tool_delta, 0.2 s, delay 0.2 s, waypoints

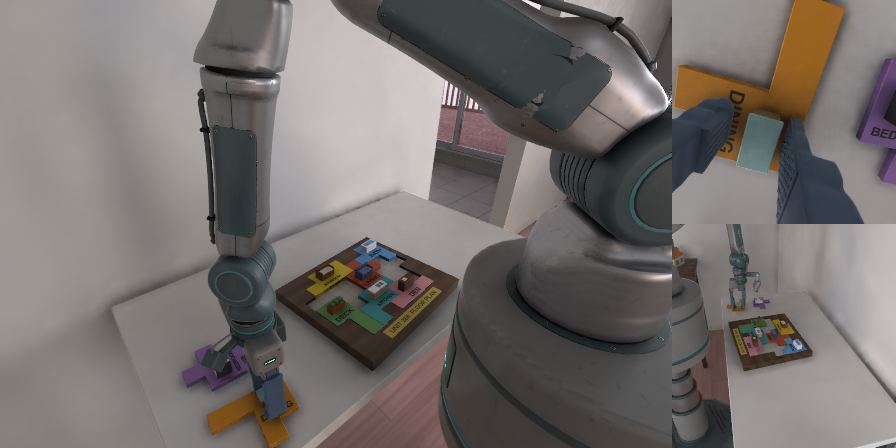R -126 527 380, 1 100 0, -53 1 85, 40. Base. Camera 1331, 0 48 88, 100 0 0

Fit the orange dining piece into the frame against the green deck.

R500500499500500500500 B500499500
